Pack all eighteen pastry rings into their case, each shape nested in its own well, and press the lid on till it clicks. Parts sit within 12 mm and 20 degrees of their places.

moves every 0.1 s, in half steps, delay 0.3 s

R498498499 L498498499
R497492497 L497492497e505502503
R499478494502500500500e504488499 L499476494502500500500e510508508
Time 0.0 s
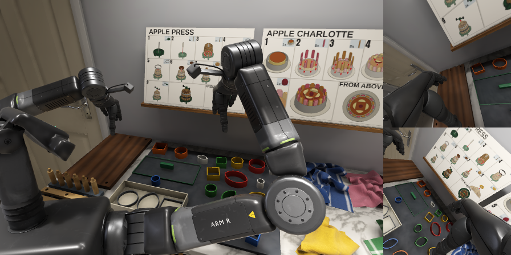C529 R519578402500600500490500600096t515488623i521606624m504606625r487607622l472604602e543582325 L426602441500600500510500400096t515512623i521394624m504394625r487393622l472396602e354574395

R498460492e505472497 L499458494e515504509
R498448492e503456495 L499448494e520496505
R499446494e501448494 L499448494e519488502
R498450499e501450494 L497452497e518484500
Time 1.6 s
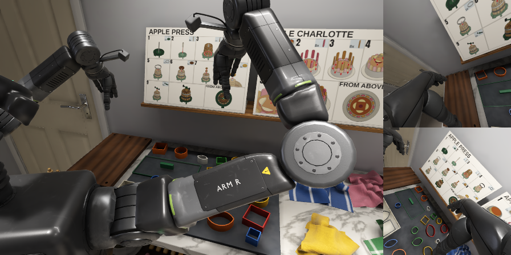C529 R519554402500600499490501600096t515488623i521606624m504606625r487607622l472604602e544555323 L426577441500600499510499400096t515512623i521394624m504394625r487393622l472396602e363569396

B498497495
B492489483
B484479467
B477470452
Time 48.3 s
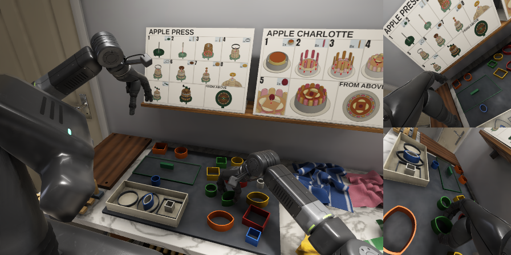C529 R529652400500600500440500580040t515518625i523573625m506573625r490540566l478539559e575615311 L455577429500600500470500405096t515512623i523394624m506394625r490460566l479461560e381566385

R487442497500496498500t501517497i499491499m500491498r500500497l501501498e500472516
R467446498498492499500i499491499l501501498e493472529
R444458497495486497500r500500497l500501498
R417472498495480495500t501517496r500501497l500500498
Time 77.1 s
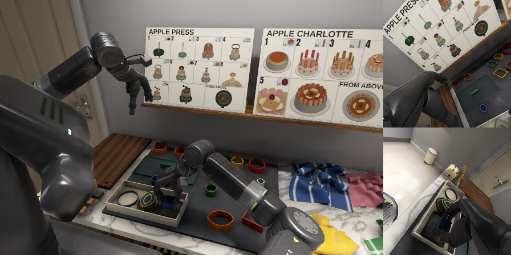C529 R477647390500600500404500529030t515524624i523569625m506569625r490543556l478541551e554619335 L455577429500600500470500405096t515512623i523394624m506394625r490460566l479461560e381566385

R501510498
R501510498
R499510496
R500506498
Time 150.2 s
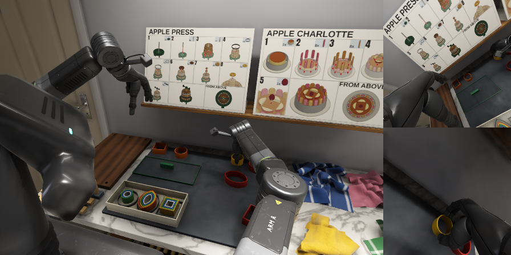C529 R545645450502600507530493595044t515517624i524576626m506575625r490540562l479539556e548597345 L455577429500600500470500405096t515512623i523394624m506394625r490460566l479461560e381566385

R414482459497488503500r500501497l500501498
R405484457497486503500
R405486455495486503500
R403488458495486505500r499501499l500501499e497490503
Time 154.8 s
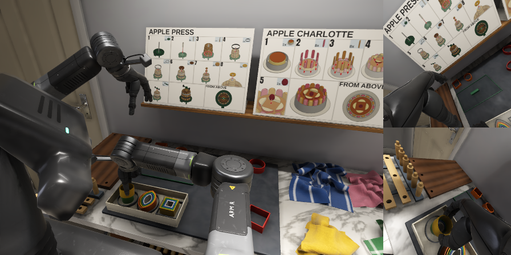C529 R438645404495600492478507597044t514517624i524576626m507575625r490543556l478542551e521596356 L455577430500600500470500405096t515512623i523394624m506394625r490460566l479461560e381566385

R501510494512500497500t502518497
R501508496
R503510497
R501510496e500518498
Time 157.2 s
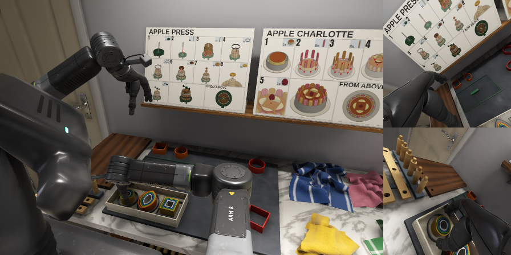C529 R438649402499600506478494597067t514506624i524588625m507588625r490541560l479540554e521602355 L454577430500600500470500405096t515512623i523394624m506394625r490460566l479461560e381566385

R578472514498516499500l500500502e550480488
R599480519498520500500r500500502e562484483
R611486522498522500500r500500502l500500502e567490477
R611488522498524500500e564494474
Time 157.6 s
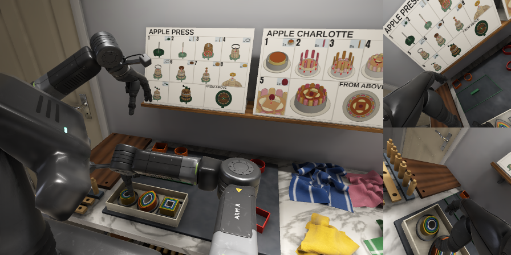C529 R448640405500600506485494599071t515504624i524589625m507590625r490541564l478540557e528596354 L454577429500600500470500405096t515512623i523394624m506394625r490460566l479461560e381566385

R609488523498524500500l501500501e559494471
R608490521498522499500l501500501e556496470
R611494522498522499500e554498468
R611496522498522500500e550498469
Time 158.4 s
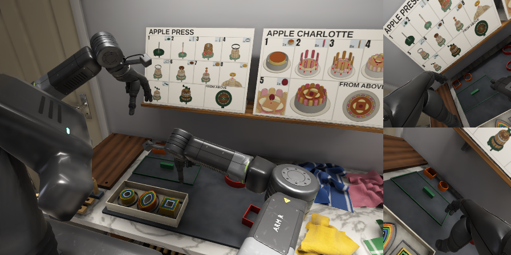C529 R495637415501600502519498598071t515504624i524589625m507590625r490541566l479540559e554594341 L455577430500600500470500405096t515512623i523394624m506394625r490460566l479461560e381567385

R609508523498524500500
R609510523498524500500
R600512521500520500500e517500484
R587512518500518500500
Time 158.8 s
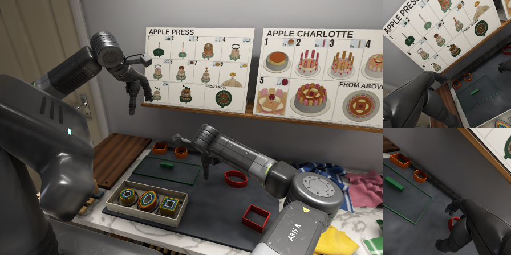C529 R519639420500600501535499594071t515504624i524589625m507590625r490541566l479540559e561595335 L455577429500600500470500405096t515512623i523394624m506394625r490460566l479461560e381566385

R563514511500514500500
R538520505500508500500
R519518503
R508514500500502498500
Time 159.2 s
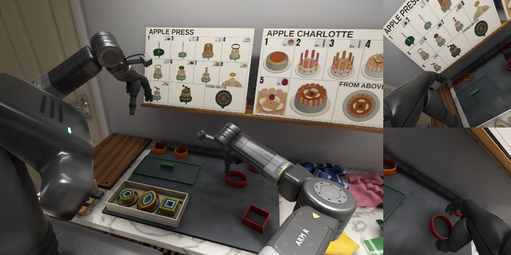C529 R536642424500600500546500589071t515504624i524589625m507590625r490541566l479540559e563595332 L455577429500600500470500405096t515512623i523394624m506394625r490460566l479461560e381566385

R501508498
R498502499
hold
hold
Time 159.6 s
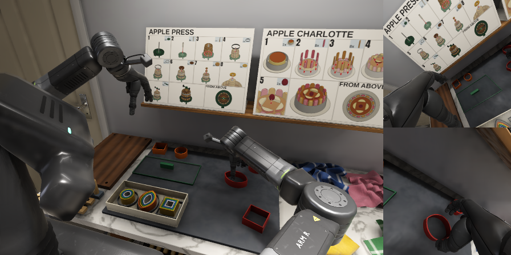C529 R540646425500600499549500587071t515504624i524589625m507590625r490541566l479540559e564598332 L455577429500600500470500405096t515512623i523394624m506394625r490460566l479461560e381566385

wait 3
R498498499
hold
R498498499
hold
hold
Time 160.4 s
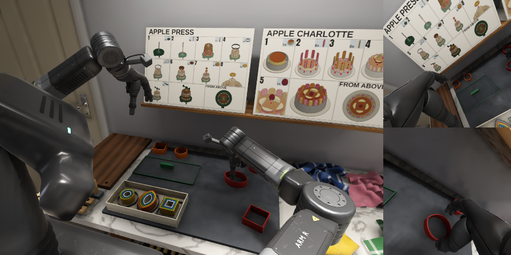C529 R539646425500600499549500587071t515504624i524589625m507590625r490541566l479540559e564598332 L455577429500600500470500405096t515512623i523394624m506394625r490460566l479461560e381566385

R499510496502502501500
R499520496
R500524498500502500500
R500520498
R500514498
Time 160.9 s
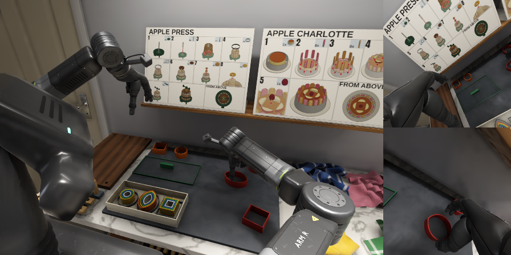C529 R539648425500600500550500587071t515504624i524589625m507590625r490541566l479540559e564599332 L455577429500600500470500405096t515512623i523394624m506394625r490460566l479461560e381566385

R500506498
hold
hold
hold
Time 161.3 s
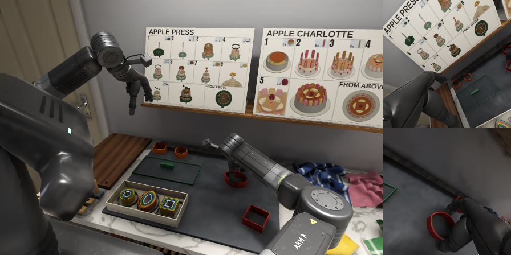C529 R539652425500600500550500587071t515504624i524589625m507590625r490541566l479540559e563601332 L455577429500600500470500405096t515512623i523394624m506394625r490460566l479461560e381566385

R500498498t500506500i500495500m500495500
R500500498
Rt500505500i500495500m500495500
R500500498t500501500i500499500m500499500
Rt500508500i499497500m500497500l500500499
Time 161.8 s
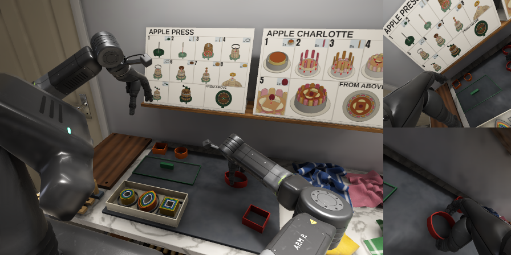C529 R539652425500600500550500587064t515508624i524586625m507586625r490541566l479540559e563601332 L455577429500600500470500405096t515512623i523394624m506394625r490460566l479461560e381566385

R500496498t501515499i499494500m499494499r500500497l500500497
R500482498t501519499i499491500m499492499
R500466498m500491499r500500497l501500497
R497448497500498500500t501518498i500490499m500490498r500500497l501501498
R493440496500496500500l501501498e502468501
R480446493500488500500r500500497l500500498
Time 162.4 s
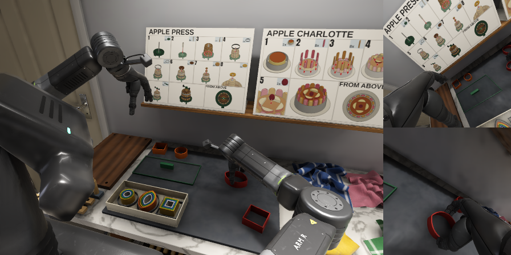C529 R539650425500600500550500587061t515510624i524585625m506586625r490540563l479540557e563600332 L455577429500600500470500405096t515512623i523394624m506394625r490460566l479461560e381566385

R466458488498480500500
R453474483498472500500i499491500m500491499r500501497l500500498
R441484479498464500500
R439492478496462501500
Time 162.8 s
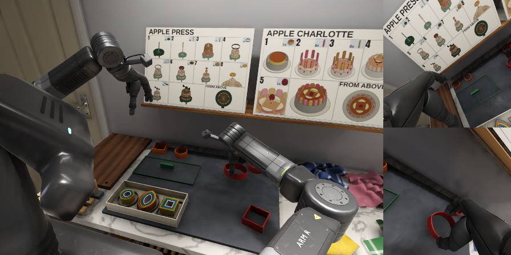C529 R536640424500600500544500590060t515509624i524584625m506585625r490540560l479540554e564595332 L455577429500600500470500405096t515512623i523394624m506394625r490460566l479461560e381566385

R439492478497462503500r499501498l500501499
R437492476497462503500
R435492477496460501500
R435492477496460501500e490494511
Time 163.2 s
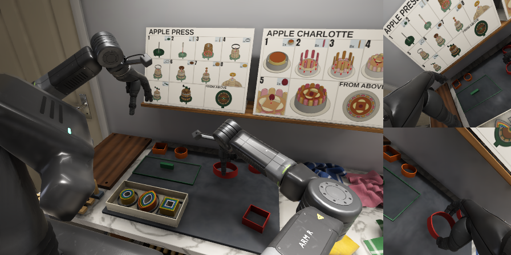C529 R525637420500600498521502598060t515509624i524585625m506585625r490541557l479540552e565595331 L455577429500600500470500405096t515512623i523394624m506394625r490460566l479461560e381566385

R437492478496462501500e490494511
R437494478498462500500e487498514
R437496478498462499500
R437496476498462499500
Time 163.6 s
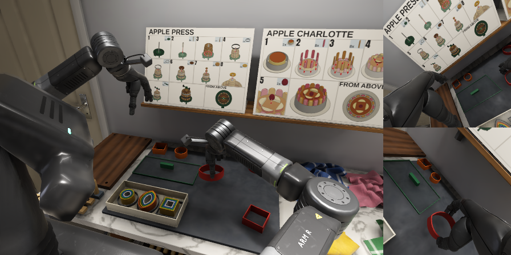C529 R513636416500600495495505600060t515509624i524585625m506585625r490542556l478541552e564594332 L455577429500600500470500405096t515512623i523394624m506394625r490460566l479461560e381566385

R437498476496462501500
R437498478496462501500
R437500478498462499500
R437500476498462499500
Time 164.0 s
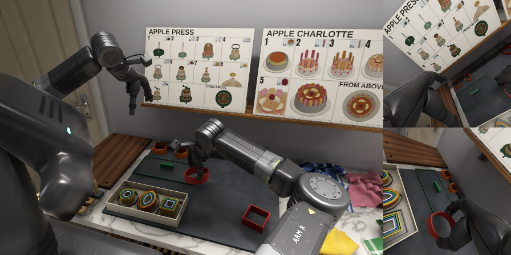C529 R498635411503600493464507593060t515509624i524585625m506585625r490542556l478541552e560594336 L455577429500600500470500405096t515512623i523394624m506394625r490460566l479461560e381566385

R437500476498462499500
R437502478498462499500
R439504478498462499500e465502525
R438504476498462499500e466500523
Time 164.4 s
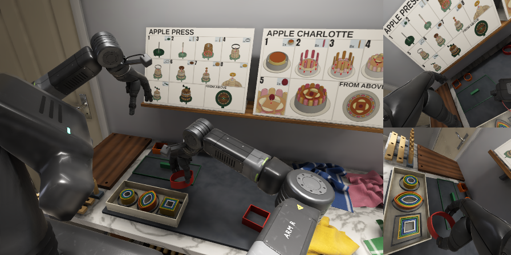C529 R486635407505600492442509581060t515510624i524585625m506585625r490542556l478541552e556595340 L455577429500600500470500405096t515512623i523394624m506394625r490460566l479461560e381566385

R437504476500462498500
R437504476500462498500
R438506476498462499500t500518498r500501499l500501499
R448506480498468499500
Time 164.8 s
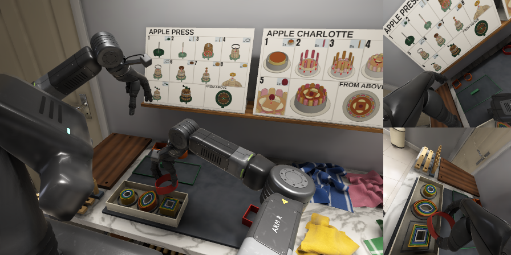C529 R472637402509599493422512561060t515510624i524585625m506585625r490542556l478541552e548596345 L455577429500600500470500405096t515512623i523394624m506394625r490460566l479461560e381566385

R456508482500474498500
R472510486500482498500
R485512491500490500500
R495510495500496500500
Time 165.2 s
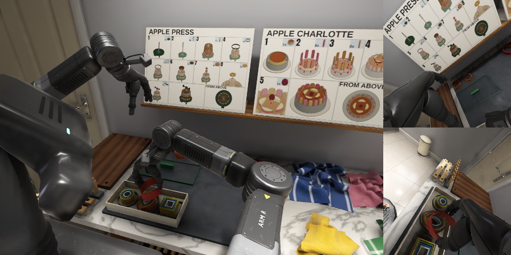C529 R458638398513599494408514536060t514510624i524585625m506585625r490543556l478542551e538598350 L454577429500600500470500405096t515512623i523394624m506394625r490460566l479461560e381566385

R500506498
R501502498
R501500498
hold
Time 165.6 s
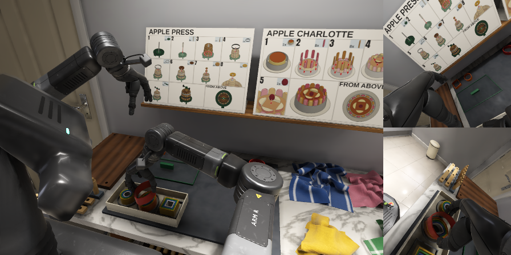C529 R455641397514599495406515529060t514510624i524585625m506585625r490543555l478542551e536599351 L454577429500600500470500405096t515512623i523394624m506394625r490460566l479461560e381566385

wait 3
R501498498
R503498497
hold
R503498497
hold
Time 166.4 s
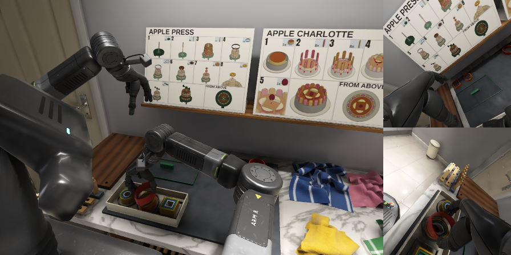C529 R455641397514599495406515530060t514510624i524585625m506585625r490543555l478542551e536599351 L455577429500600500470500405096t515512623i523394624m506394625r490460566l479461560e381566385

hold
hold
R499502496502500500500
R499506494
R499510494
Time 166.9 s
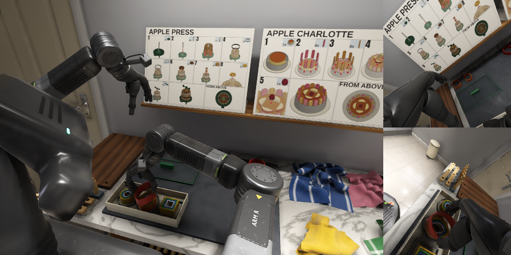C529 R456642397514599495406515530060t514510624i524585625m506585625r490543555l478542551e536599351 L454577430500600500470500405096t515512623i523394624m506394625r490460566l479461560e381566385

R501508498
R505506497
R509502496
R509504494501500506500
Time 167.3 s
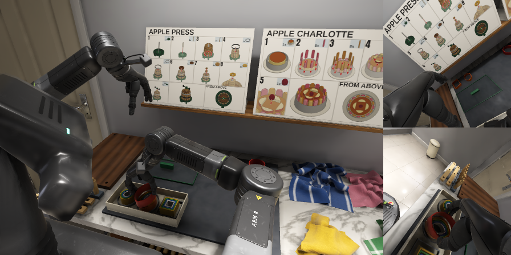C529 R455644396514599496406515530060t514510624i524585625m506585625r490543555l478542551e536600351 L454577429500600500470500405096t515512623i523394624m506394625r490460566l479461560e381566385

R509504496505500511500
R507506496504500509500
R505508497501500506500
R504510499
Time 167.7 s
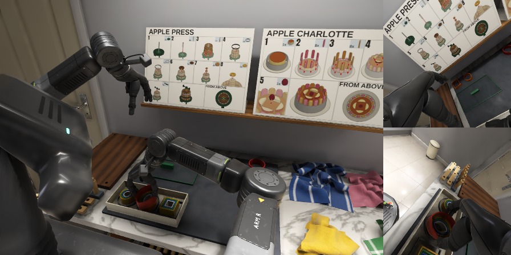C529 R456645396512599497405512530060t514510624i524585625m506585625r490543555l478542551e538602350 L454577430500600500470500405096t515512623i523394624m506394625r490460566l479461560e381566385

R502510500
R501510498
R500508498
R498504499e497494503
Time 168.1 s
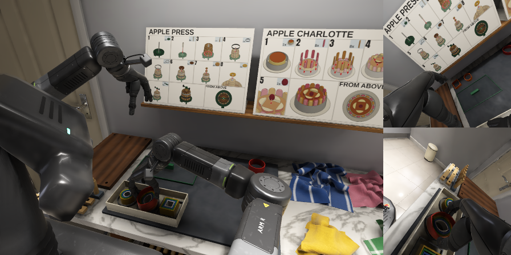C529 R457647396508600498405508530060t514510624i524585625m506585625r490543555l478542551e540605348 L455577429500600500470500405096t515512623i523394624m506394625r490460566l479461560e381566385

Re498496500
R500500498503500505500
R503504497505500511500
R507506496503500512500
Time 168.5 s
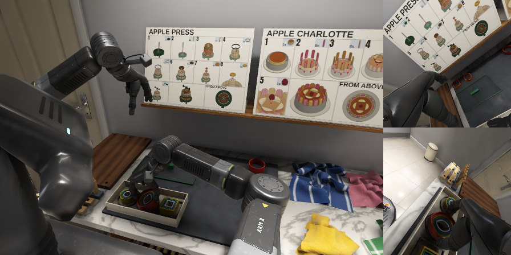C529 R457649396508600498405508530060t514510624i524585625m506585625r490543555l478542551e540605348 L455577429500600500470500405096t515512623i523394624m506394625r490460566l479461560e381566385

R507506496502500508500
R505508497501500504500
R501504498
hold
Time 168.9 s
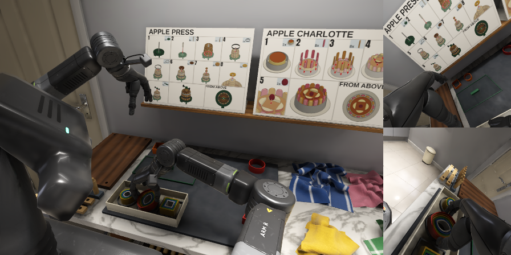C529 R457650396501600500405501530060t514510624i524585625m506585625r490543555l478542551e543609346 L455577429500600500470500405096t515512623i523394624m506394625r490460566l479461560e381566385

Rt502519498
hold
hold
R501500498t501511500i499494500m500495500 L500508500t500496501i500507501m500504500
R501502498t500502500i500499500m500499500 L497520505502500500500t500490501i500513501m500510500
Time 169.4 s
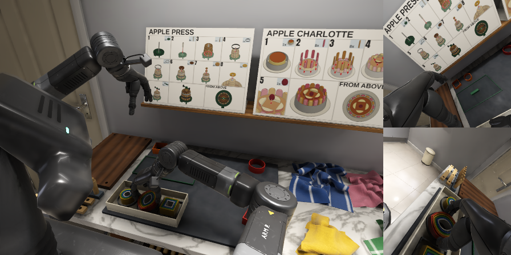C529 R458651396500600500405500530060t515510624i524585625m506585625r490543555l478542551e543609345 L455577429500600500470500405096t515512623i523394624m506394625r490460566l479461560e381566385

Rt500499500i500501500m500501500 L495532512t500489501i501514501m500512500
Rt500499500i500502500m500502500 L494542516504500499500t500488500i501510500m500512500
R501502498t500498500i500502500m500502500 L497552519504500499500t500495500i500504500m500505500
R500496498t500498500i500502500m500503500 L497556521504500499500t500495500i500502500m500505500
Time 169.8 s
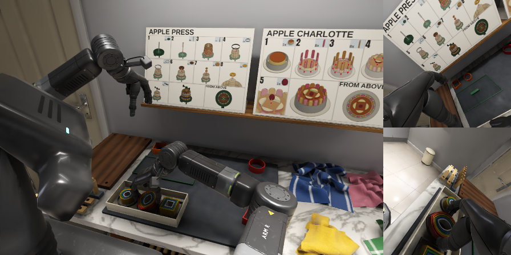C529 R458651396500600500405500530062t515509624i524585625m506585625r490543555l478542551e543609345 L454579430500600500470500405092t515508624i523402625m506398625r490460566l479461560e380568386

R500480498t500497500i500503500m500503500 L502558524504500499500t500495500i500502500m500502500
R501460498t500497500i500502500m500502500r500499504l500498503 L504560526506500499500t500489500i500505500m500505500r500500498l500500498
R503444495l500499503 L511558528t500498500i500501500m500501500r500500501l500501500
R511436493t500499500r500498507l500499503 L518560533504500499500t500502500i500499500m500501500r500500501l500500501
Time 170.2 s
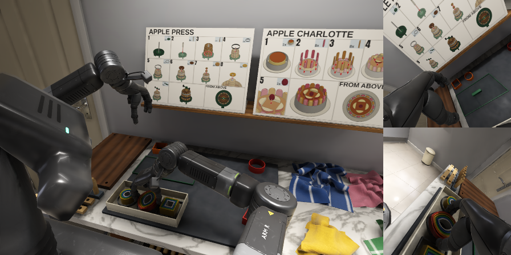C529 R458652396501600500405501530066t515506624i524588625m507588625r490543555l478542551e543610345 L453590435501600502470503405072t515497624i524411626m506409625r490460566l479461560e377574387

R530442488r500499504l501498504e525468492 L526562537506500499500e516526508
R551456483e540476480 L530564540
R572470476r500500502l500500502e555488466 L537564542504500499500i500499500
R587482470r500500502l500500502e565498453 L544564545506500499500
